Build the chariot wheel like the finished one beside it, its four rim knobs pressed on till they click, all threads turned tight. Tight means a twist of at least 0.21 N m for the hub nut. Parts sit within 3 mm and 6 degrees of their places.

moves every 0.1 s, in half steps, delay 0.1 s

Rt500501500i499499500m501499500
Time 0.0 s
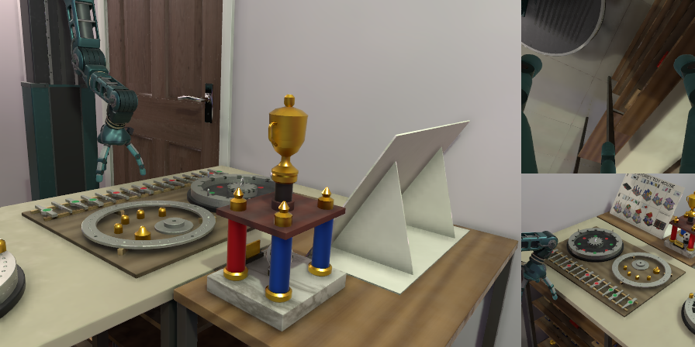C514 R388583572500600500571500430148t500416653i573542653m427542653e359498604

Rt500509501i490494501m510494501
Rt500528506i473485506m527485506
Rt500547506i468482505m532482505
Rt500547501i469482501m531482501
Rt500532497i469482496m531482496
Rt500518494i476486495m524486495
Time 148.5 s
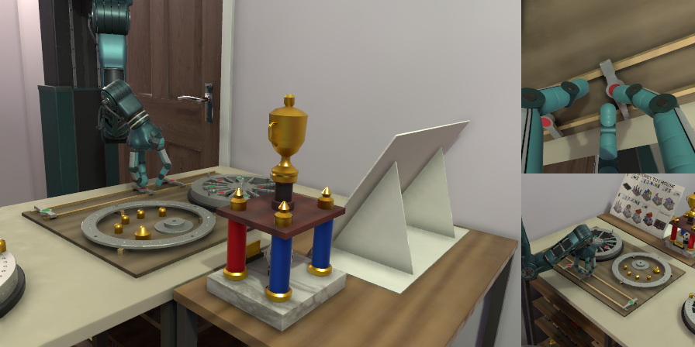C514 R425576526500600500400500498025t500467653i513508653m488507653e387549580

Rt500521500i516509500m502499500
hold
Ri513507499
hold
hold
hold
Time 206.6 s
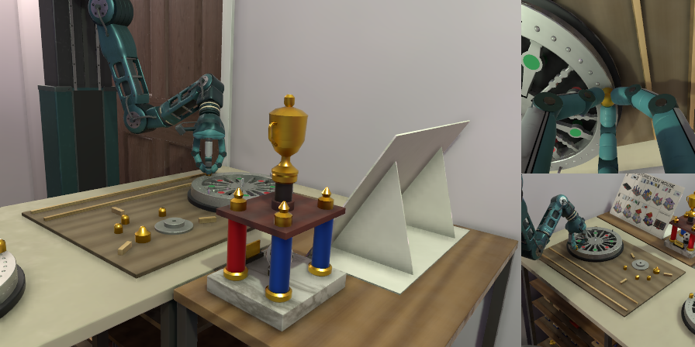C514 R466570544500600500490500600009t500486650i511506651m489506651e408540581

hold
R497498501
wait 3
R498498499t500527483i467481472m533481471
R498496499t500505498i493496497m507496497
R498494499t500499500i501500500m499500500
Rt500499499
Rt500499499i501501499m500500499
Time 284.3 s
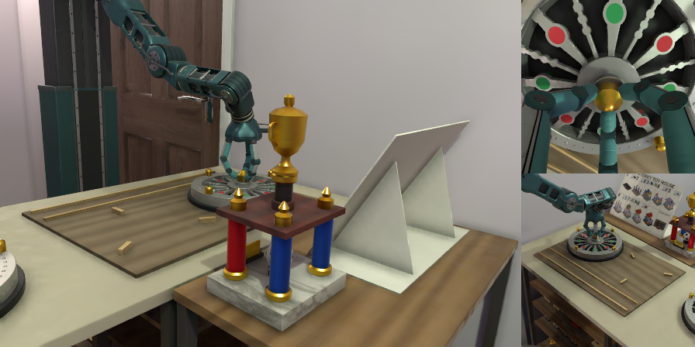C514 R492567524500600498459499409027t500478652i519511652m482510651e435495549

R498500499501616498500t500507497i488494494m507497497
R498500499499616497500m507497497
R498500499497616496500m507497497
R498500499497616496500m507497497
R498498499497608496500i490494495m507497497
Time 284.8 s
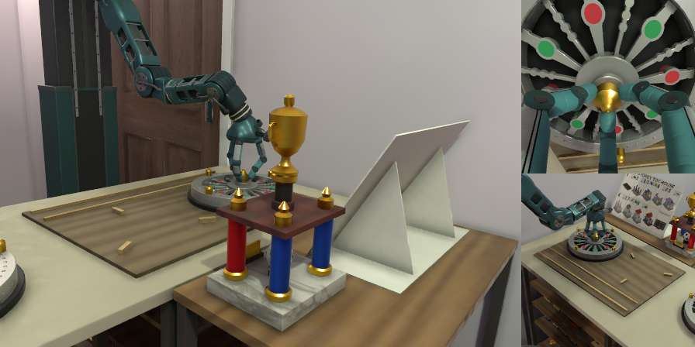C514 R492568524498600501402498479027t500477652i518511651m482510651e423510560

R498498499497570496500m507497497
R498498499497528496500m507497497
Ri490494495m508497497
Rm508497497
Rt500506498i493495497m506498498
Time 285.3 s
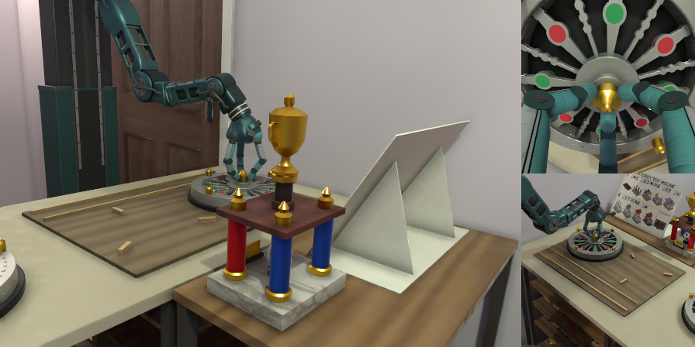C514 R492568524500600500405500530027t500477652i518510651m482510651e420514565

Rt500502499i497498499m502499499
R498498499500496500500t500499500i501500500m499500500
R498498499500492500500t500499500i501501500m499501500
R499498497498482499500t500499500i501501500m499501500
R498500499498446499500
R500500500500410500500
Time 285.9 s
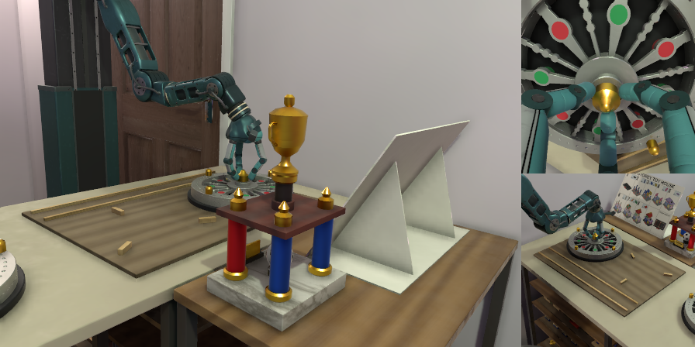C514 R491567524499600500402499520031t500475652i520511651m480512651e420514565

R501500498503390499500
R501498498501386498500t500501499
R501498498501384498500
R503498499500386500500
R501498498497386496500
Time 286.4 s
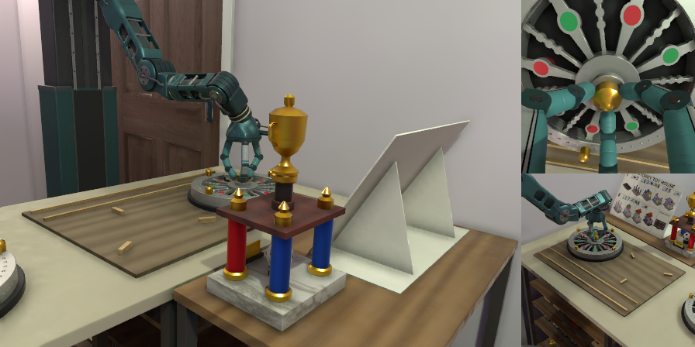C514 R491568524500600500429499429032t500474652i520512652m480512651e427505554

R499498502493386492500
R498500504488388489500
R498500504483388489500
R498500504481388493500i499500499
R499500502481388497500
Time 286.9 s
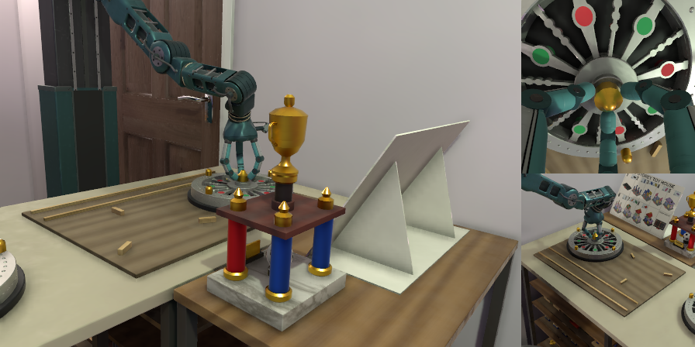C514 R491568524510599493522491403032t500475652i521512652m480512651e438492548

R499500502483386503500
R499498502485386508500i498499499
R499498502483388512500
R502498501483388512500i497498499
R500500500488388514500
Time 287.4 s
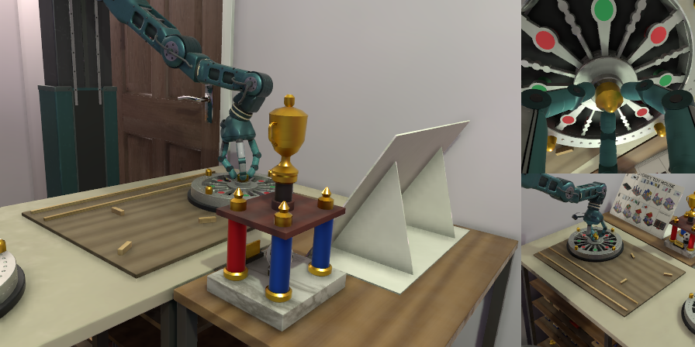C514 R491567524514599492590483461033t500475652i522512651m480512651e444488554

R502500501492388516500
R500500500496388521500
R501500498500388522500
R503500499503386517500i499500500
R500500500503386513500m502499499
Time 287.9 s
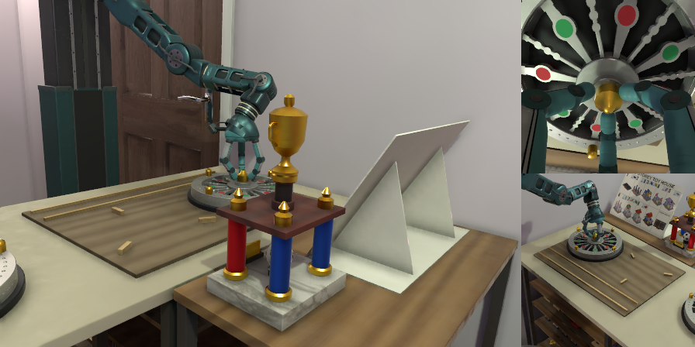C514 R492567524504600498576498565032t500475652i520511651m479512652e445493562

R498500499501386507500
R498500499499386502500
R497500501500386500500
R497500501501386498500
R498500499501386498500i501500500
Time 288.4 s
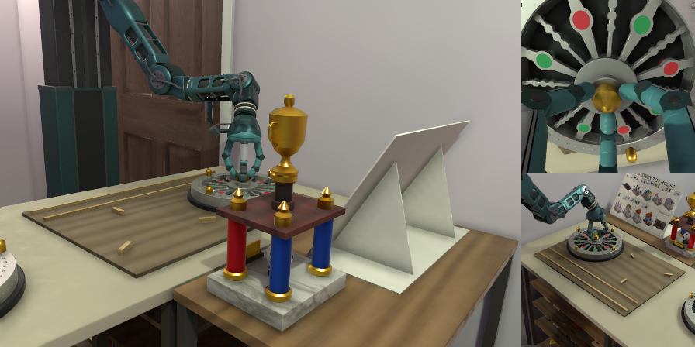C514 R492567524499600500484500599032t500475652i520511651m479512651e431508568

R499500497501392498500
R501500498499432497500
R500500500499474497500
hold
Rm502499499
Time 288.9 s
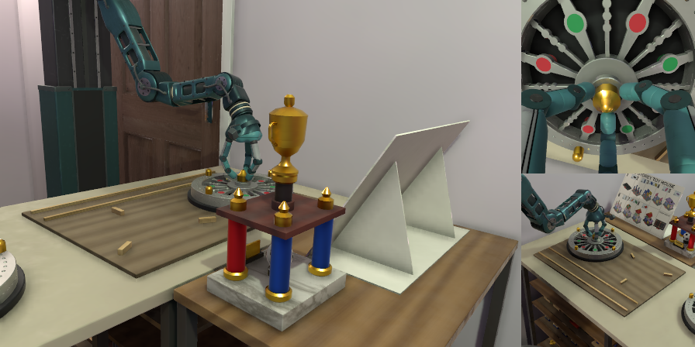C514 R491567524500600499430501571032t500475652i520512651m479512651e421514569

Rt500501501i500500501m498501501
Rt500503501i499499501
R500500500502502501500
R500500500502508501500t500503499i497498499m504498499
R500502500500520500500t500506497i493496497m509495497
R499502502500558500500t500508496i490494495m512493495
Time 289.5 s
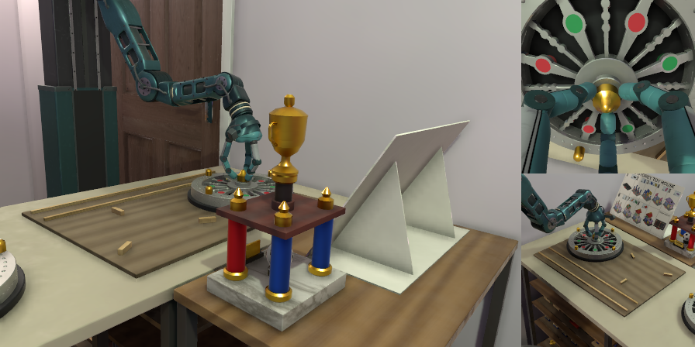C514 R491567524500600500432500573031t500476653i519511652m478513652e422514568

R499500502502596501500
R500500500500614500500t500509497i491495496m511494496
R500500500500620500500
R500498500500620500500
R500500500498620499500m511493495
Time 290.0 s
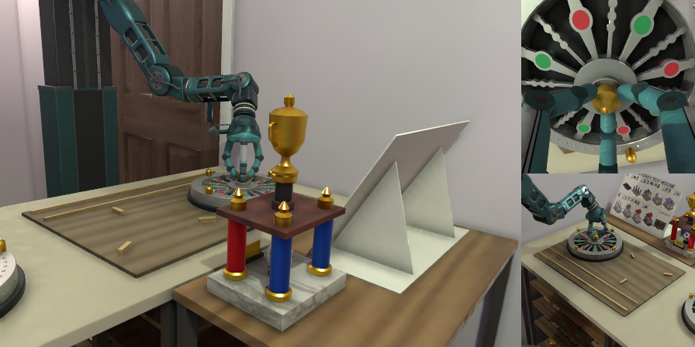C514 R492568524500600501504499600027t500478652i517510651m481511652e432507568

R500500500498618495500
R498498499497618487500
R496500498498618481500
R496500500499618479500
R496500498505618480500
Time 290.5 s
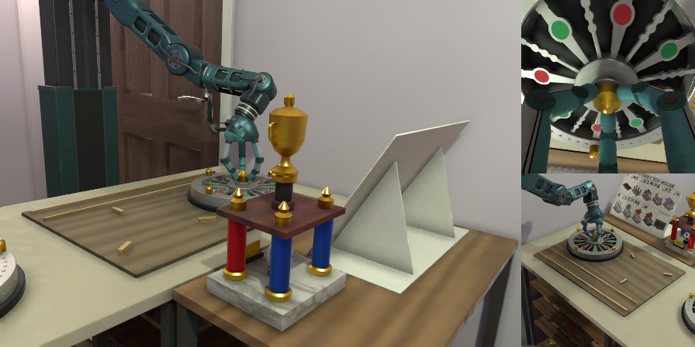C514 R492568524508600496589495545027t500478652i517510651m480511652e445493561

R496500498511618483500
R498500499514618485500
R498500499517618488500t500506498i488493495m512493494
R499500497519620489500
R499500497518620491500i487492493
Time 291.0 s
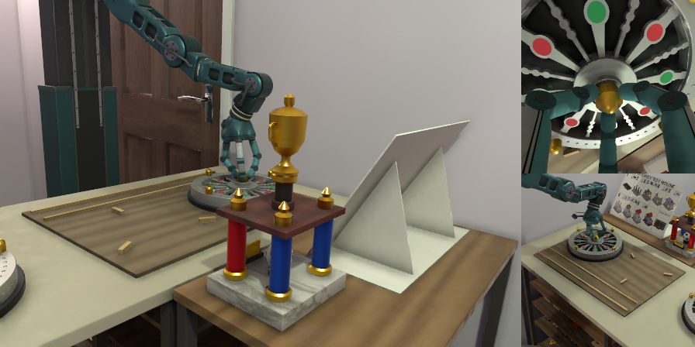C514 R492568524513599491582484445027t500480651i519511652m481511652e444487552

R499500497518620496500
R499500497521618504500
R502500496519618507500i488492493m510495495
R502500496516620508500m509496496
R501502498511622505500
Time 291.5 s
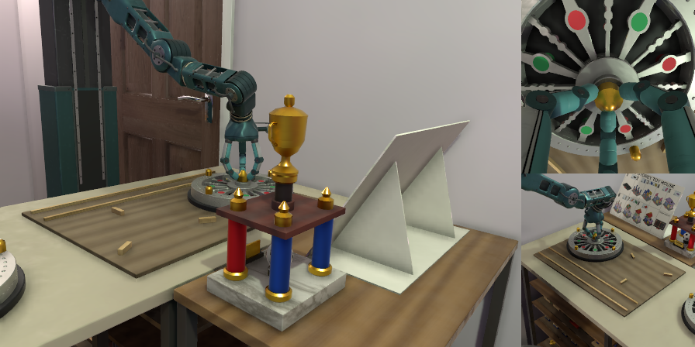C514 R492568524504600496491496400027t500478652i520511652m482510651e437492548

R503500499506614501500t500508496i487492493m507497497
R500498500503574499500t500509496i487492494m507497497
Ri488492494m507497497
R503498499499506497500i489492494m507498497
Ri488491494m507498498
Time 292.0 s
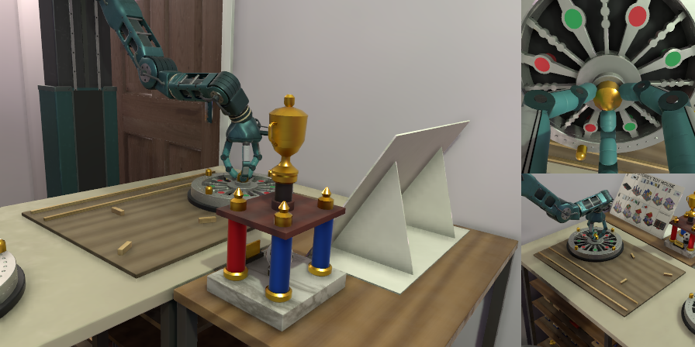C514 R491568524499600501426500433027t500477652i519511652m483510650e428504553

Rt501512495i484489492m510496496
R503500499498502499500t501520490i475483484m520490489
Rt501526486i469479477m527486482
R502498501498508499500t501526485i469479476m527486481
R503498499500518500500i469479476m527486482
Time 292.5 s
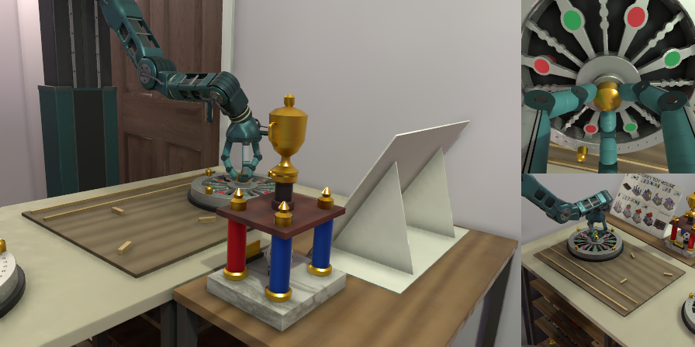C514 R491568524500600500425500434025t500478652i518511651m484509650e427504553

R503498499500546500500t501526486i469479476m526486483
R501498498498576499500t501526486i469479476m526487483
R501498498498592499500t501525486i469478476m526487482
R501498498498588499500t501526486i470478476m526487483
R502498496498558499500t501526486i469478476m526487483
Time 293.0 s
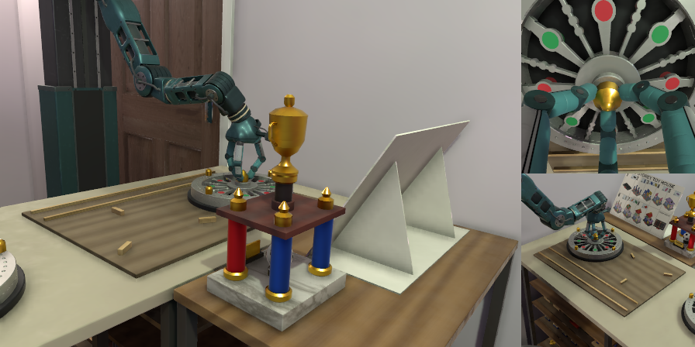C514 R491568524500600500406500467025t500478652i518511651m484509650e422510560

Rt501525486i469478475m526487483
Rt501526486i469478475m526487483
Rt501526486i469478475m526487483
R499498497500504500500t501526486i469478475m526487483
R499498497500516500500t501526486i469478475m526486483
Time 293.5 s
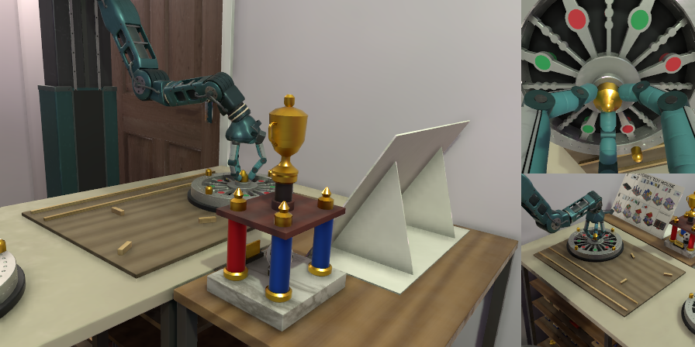C514 R492568524500600500400500500025t500478652i518510651m483510650e420512563

R500498500500528500500t501526486i470478476m527486483
R500498500500536500500t501525486i471478476m527486483
R500496500500536500500t501525486i471478476m527486483
R499496502500524500500t501525486i471478476m528485482
Rt501525486i471478476m528485482
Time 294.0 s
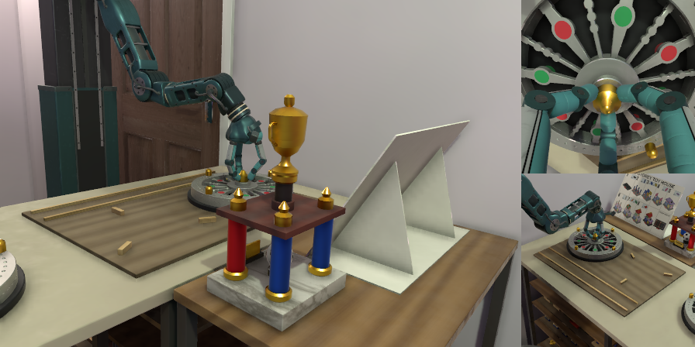C514 R492568524500600500403500523025t500479651i517510651m482510651e420514565

Rt501525487i471478476m528485482
Rt501525487i471478476m528485482
Rt501525487i471478476m528485482
Rt501525486i471478476m528485482
Rt501513494i484488490m515492492
Rt500499500i499500500m501500500
Ri501500500m499500500
Rt500499500i501500500m499501500
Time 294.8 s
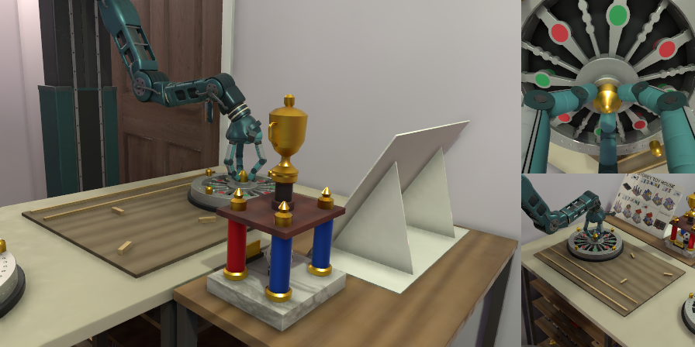C514 R492568524500600500404500526028t500477652i518510652m481511652e420514565

Rt500499499i501500499m499501499
Rt500498499i501501499m498501499
Rt500493500i507504500m494503500
Rt500493501i508505501m494503501
Rt500496501i506504501
hold
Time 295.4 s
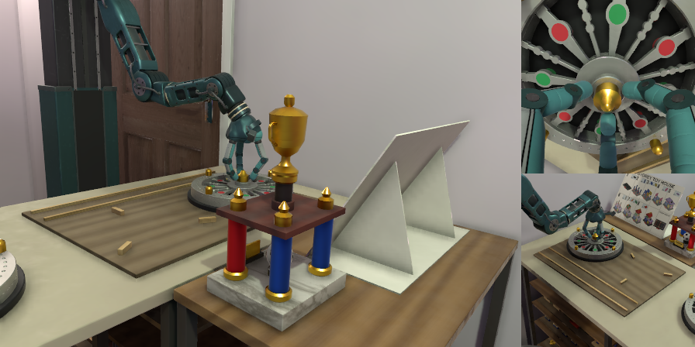C514 R492567524500600500404500527038t500472651i523513651m477514651e420514565

hold
Rt500499500
R498488499m499501500
R498466499
R491442504
R477422515
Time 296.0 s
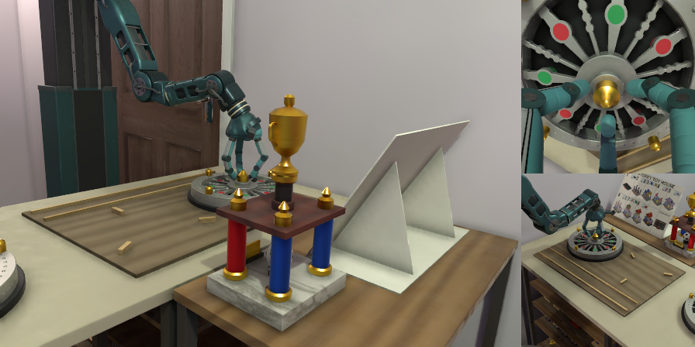C514 R491565524500600500404500527046t500468652i527516652m473515652e420514565

R453420530
R432426542
R419440549501500503500
R420452547
R429466543
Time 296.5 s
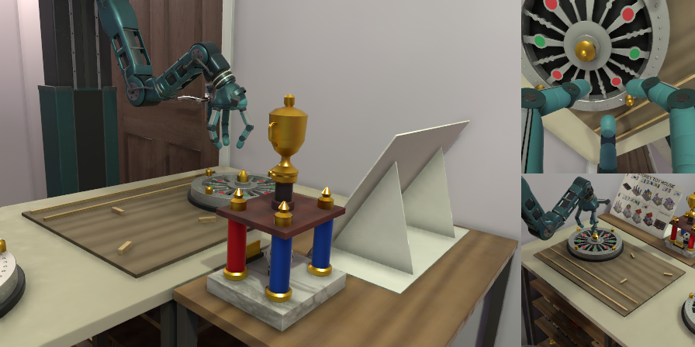C514 R479546532501600500404501527047t500468652i527516652m473516652e412518570

R443476534
R461486523
R483494512
hold
hold
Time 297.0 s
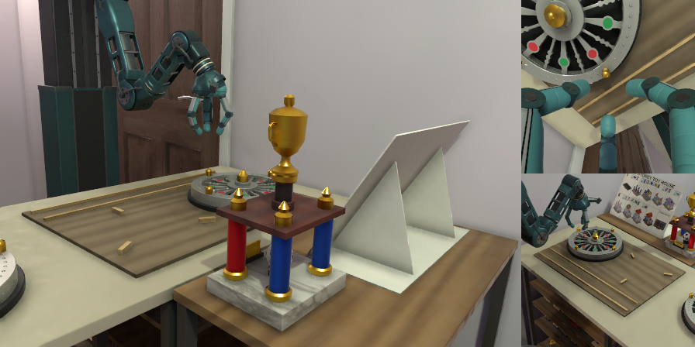C514 R466540539500600500404500527047t500468652i527516652m473516652e405522574

hold
hold
hold
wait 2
R513488491500486500500i499500500
R530480481500468500500t500511497i486492495m514492495
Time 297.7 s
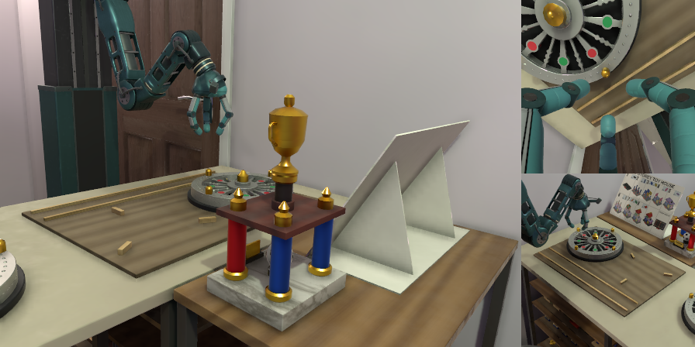C514 R466540539500600500404500527047t500468652i527516652m473516652e405521574

R549482469500446500500t500502500i499499500m501499500
R565496459500428500500t500510497i488493496m512493496
R578510452500414500500t500496502i505503503m495503503
R582524449501410498500i505503502m495503502
R571550457501422498500
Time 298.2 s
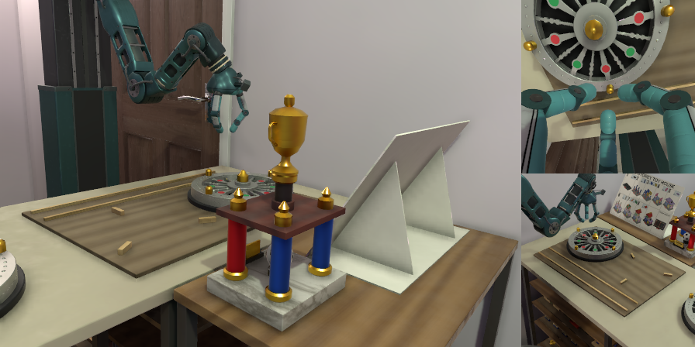C514 R477538532499600500401499484028t500476650i518511650m481511650e418513562

R552576468501440498500
R530584481499462497500
R516576490499480497500
R506560496
R500544500
